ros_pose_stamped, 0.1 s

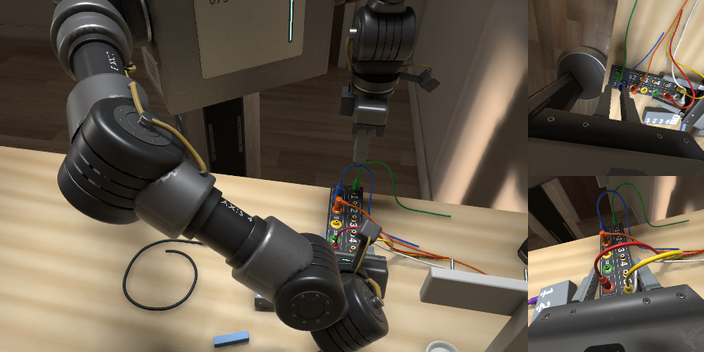R 474 -9 34, -71 55 -45, 61 79 0, 60. L 375 80 125, 1 0 -100, 79 -61 1, 17. Base. Camera 798 -320 586, -65 33 -68, 45 89 0
right_pose: {position: {x: 0.4736, y: -0.0087, z: 0.0335}, orientation: {x: -0.273, y: -0.806, z: -0.171, w: 0.497}}
right_gripper: {position: 0.0599}
left_pose: {position: {x: 0.3750, y: 0.0802, z: 0.1252}, orientation: {x: 0.898, y: 0.440, z: 0.003, w: 0.002}}
left_gripper: {position: 0.0166}
base: {forward: 0.0000, left: 0.0000, turn_left: 0.000}

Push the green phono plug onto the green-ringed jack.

right_pose: {position: {x: 0.4742, y: -0.0079, z: 0.0150}, orientation: {x: -0.270, y: -0.796, z: -0.176, w: 0.512}}
right_gripper: {position: 0.0497}
left_pose: {position: {x: 0.3814, y: 0.0837, z: 0.0751}, orientation: {x: 0.898, y: 0.440, z: 0.000, w: 0.000}}
